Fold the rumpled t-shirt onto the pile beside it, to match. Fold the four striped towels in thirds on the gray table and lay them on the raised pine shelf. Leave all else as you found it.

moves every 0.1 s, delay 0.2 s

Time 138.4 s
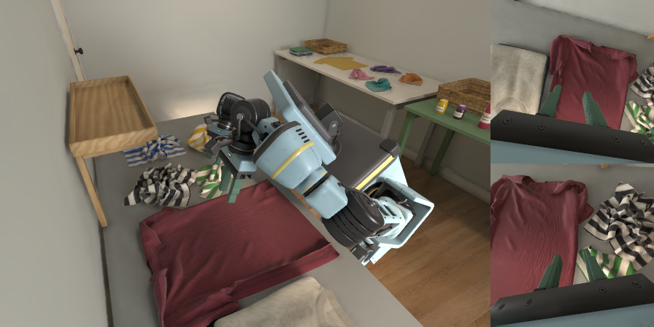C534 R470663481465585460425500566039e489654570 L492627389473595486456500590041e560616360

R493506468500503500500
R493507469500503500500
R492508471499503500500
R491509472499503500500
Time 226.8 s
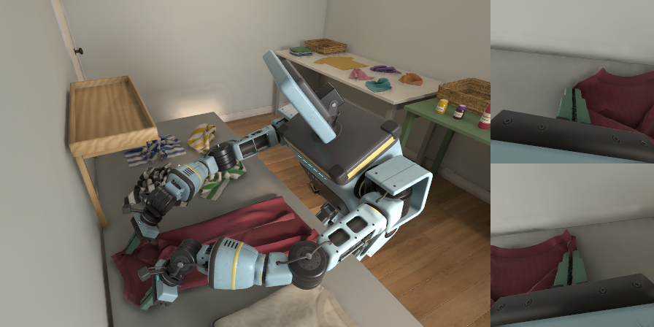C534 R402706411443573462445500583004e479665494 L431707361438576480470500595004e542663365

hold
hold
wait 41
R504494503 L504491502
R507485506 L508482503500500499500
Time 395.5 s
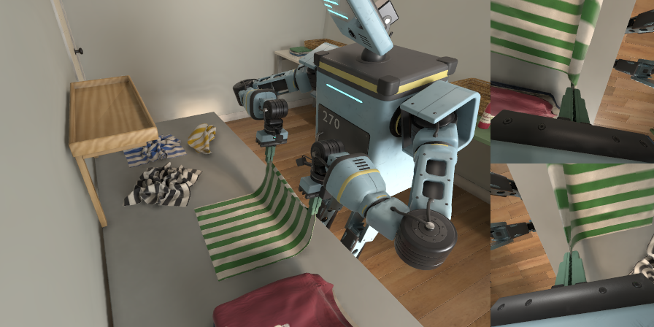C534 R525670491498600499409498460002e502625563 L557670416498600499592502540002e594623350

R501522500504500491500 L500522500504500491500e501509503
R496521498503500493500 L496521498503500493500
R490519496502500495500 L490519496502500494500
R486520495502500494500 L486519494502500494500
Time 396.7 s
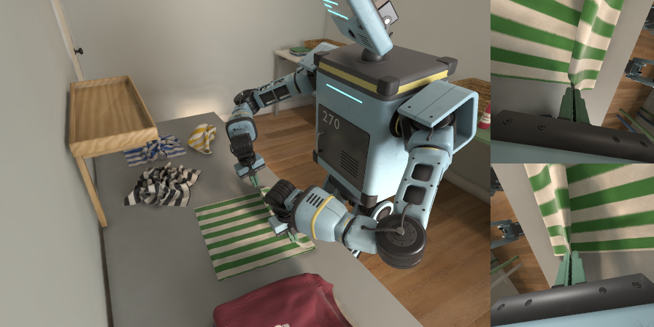C534 R510694484529595512413531461002e503634552 L540694410529595512587468538002e586632358

R482512492502500495500 L482512492502500495500
R484512493502500496500 L484511493501500496500
R485510494502500497500 L485510494501500497500
R487510494502500497500 L486510495501500497500
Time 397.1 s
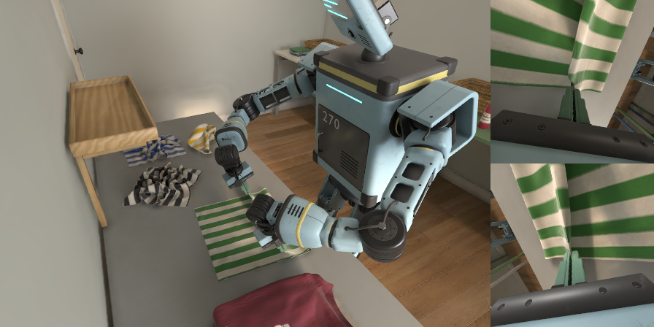C534 R502700480536592516416540463002e503635544 L532700406536592516584460537002e580634364

R488509495501500497500 L488509495501500497500
R490507496501500497500 L490507496501500497500
R494504497 L495504498501500498500
hold
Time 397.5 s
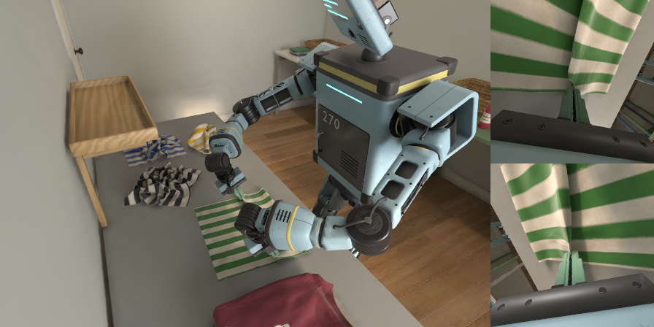C534 R496704478541590518418544464002e503636537 L527704404541590518582456536002e575635369

L500500500
hold
hold
hold
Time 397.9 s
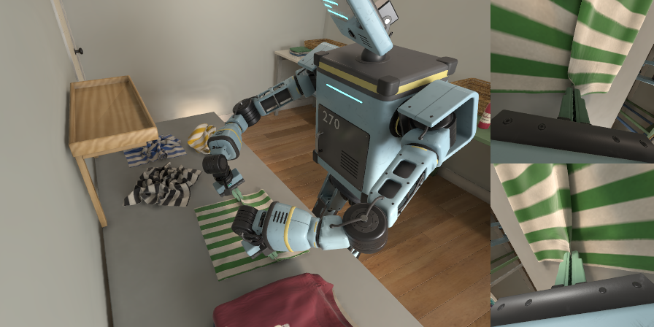C534 R496704478541590518418544464002e503636536 L527704403541589518582455536002e574635370

hold
R499501500501500499510 L499502500500500500510
R498503500501500499514 L498503499500500500514
R497503499 L497503498
R495502498 L495502497
R491501496499500502500 L491501496499500502500
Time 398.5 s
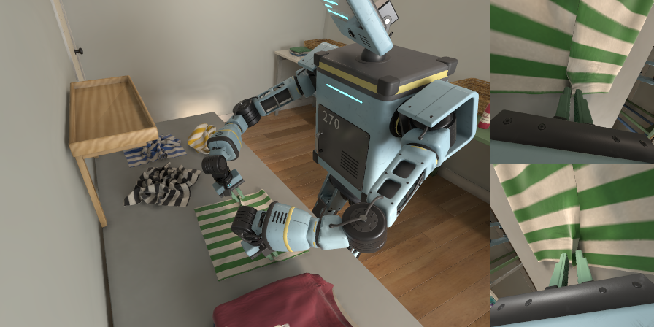C534 R495705477542589518419545464016e503637535 L526705403541589518582455536016e574635371

R487500495498500504500e497494496 L487500495498500504500
R484499493498500505500 L484500494498499505500
R483498492498500506500 L483499493498500506500
R483495492497500507500 L482495492497500507500
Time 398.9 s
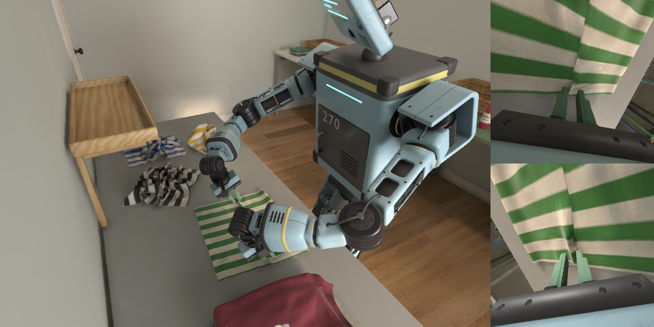C534 R491705476538591517417542463016e502635533 L522705401538591516583459537016e572634372

R482490493496500508500 L482488492496500508500
R481484493496500509500 L482483492496500509500e498486493
R481480492496500509500 L482481492497500509500
R481482491496500509500 L480482491497500508500
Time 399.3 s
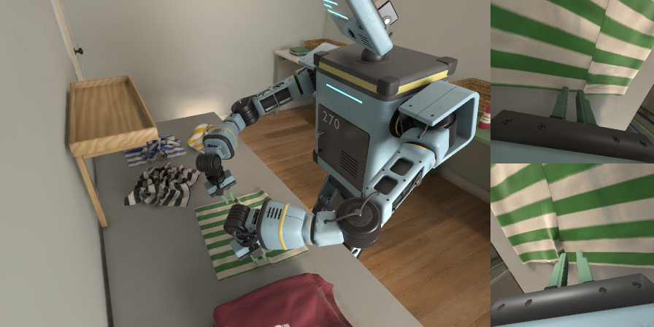C534 R483702472528595512413531462016e501632533 L514702398528595512587470538016e570630371

R479488491497500508507 L479488491496500508508
R476494490497500508500 L476494491496500508500
R473498490497500508509 L473499491497500508516
R471502490497500507500 L470502491497500507500
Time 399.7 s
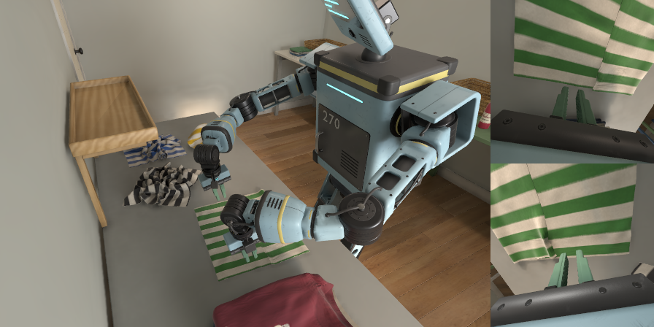C534 R475695469516598507410518460023e499628532 L505695394516599507590483540022e569626371

R468503490497500507508 L467503491497500507507
R466506489497500507500 L464505492497500508500
R466507490497500507500 L465506492497500507500
R479504494498500505500 L478505494498500504500
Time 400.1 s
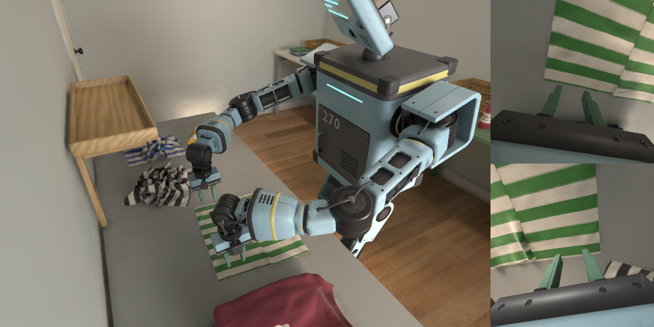C534 R462696464506600503409506460039e500627525 L492696390506600502591494540039e562626378

R492501498 L493502498499500502500
hold
L501500500
R500501500 L500501500
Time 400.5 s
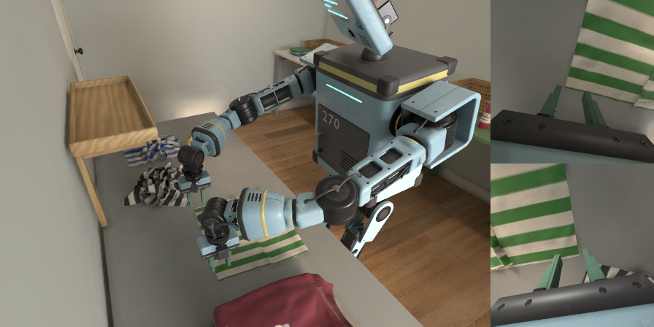C534 R454697462500600501408500460039e500627521 L484697388500600500592500540039e559625383

R499506501 L499506500
R499511500 L499512500
R499514500499501500500 L499515499500501500500
R499514500 L499515498
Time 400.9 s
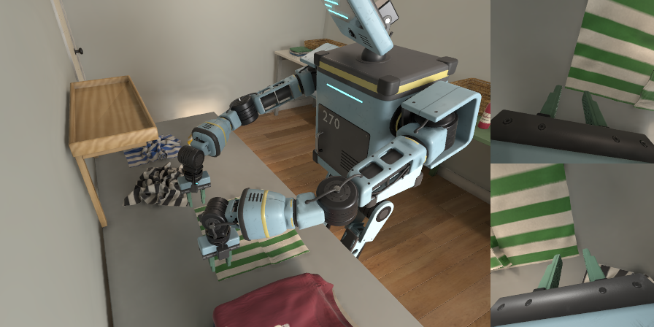C534 R454699462500600501408500460039e501628520 L484699388500600500592500540039e559626385

R499514500500501500500 L499515499500501500500
R499513500 L499515500500501500500
R498513501500501500500 L499514499
R499513500 L500513499500501500500
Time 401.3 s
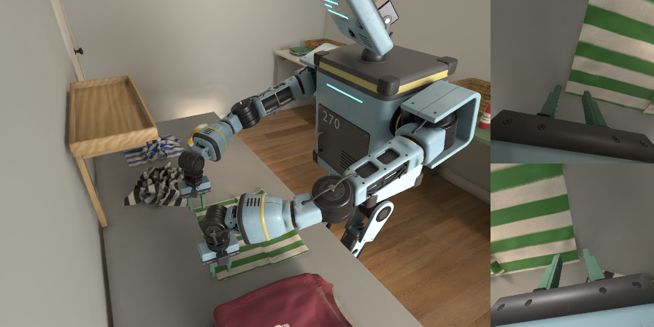C534 R454705462500600500408500461039e503630517 L484706387500600500592500539039e557629390

R500508500 L500509500
R500503500500501501500 L500504500
hold
R500503500500500500500
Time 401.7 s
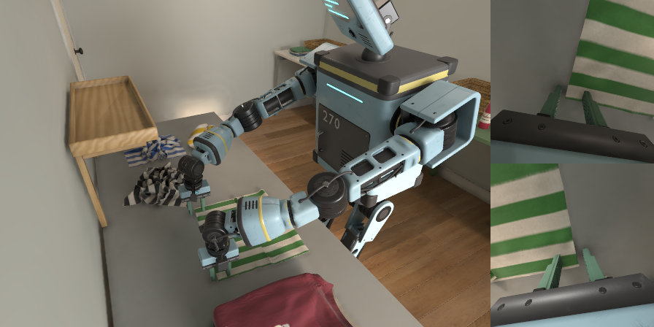C534 R453708462500600500408500462039e504631515 L484709387500600500593500538039e556629394

hold
hold
R500503500500500500495 L500503500500500501495
R501502500500500500489 L501503500500500501489
R501502501 L501503500
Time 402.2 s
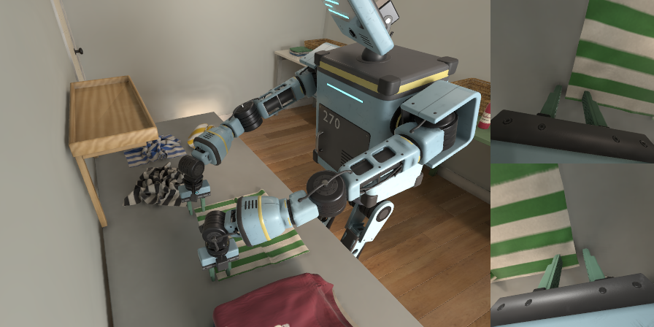C534 R453708462500600500407500462039e504631515 L484709387501600500593499538039e556629393

R501502501499500500492 L501503500500500500492
hold
R501502501500500500495 L502503500499500500495
R502502501e497498505
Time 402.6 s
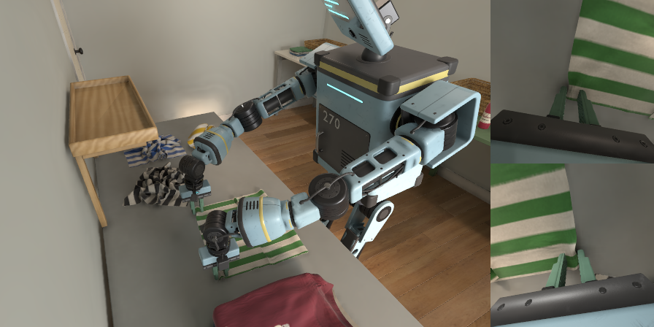C534 R454708462500600500408500462020e504631517 L484709387500600500593499538020e557630392

R502502501500500500495e497499506 L502503500500500501495
R502502501e499500505 L503503500
R501502501500500500497 L502503500500499500497
R501502501 L502503500
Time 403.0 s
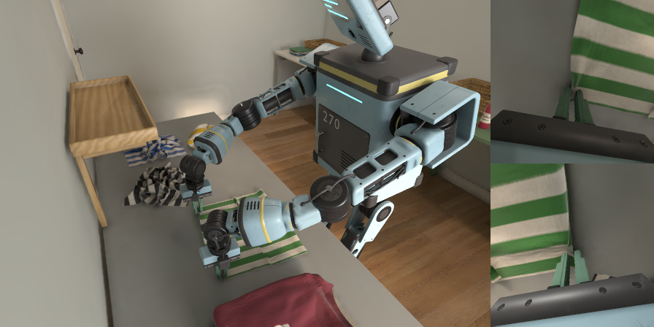C534 R454708463500600500408500462010e503631518 L485709388500600500593500537009e558630388

R502502501 L502503500500500500505
R502502501500500500495 L502503500500500500495
hold
L501503500
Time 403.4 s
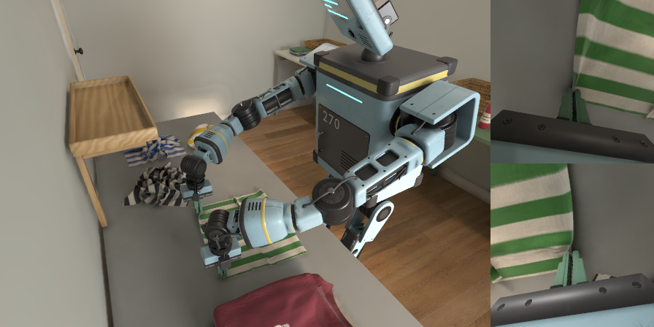C534 R455708463500600500408500462002e502631519 L485709388500600500593501538006e559631388

hold
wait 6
R505492502499500501500 L506491502500499501500e508495481
R510481503499499502500 L511479503499499502500
R514472505499498503500 L516470504499498503500
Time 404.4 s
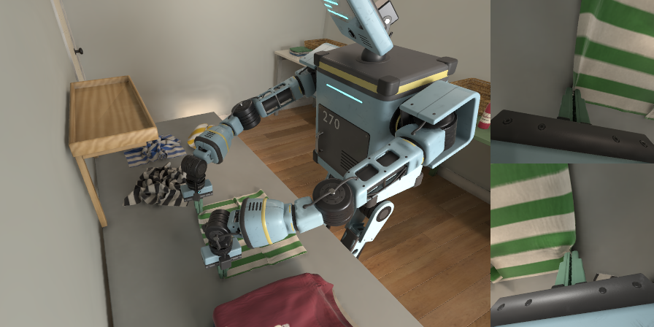C534 R456707463499600499408499462002e502631521 L486708388499600499592501539002e560630385

R518472506499498503500 L520470507499498503500
R522471508498499504500 L523470508499499504500
R524469510497499505500 L526468509498500505500
R529471512498500505500 L530471510498500505500
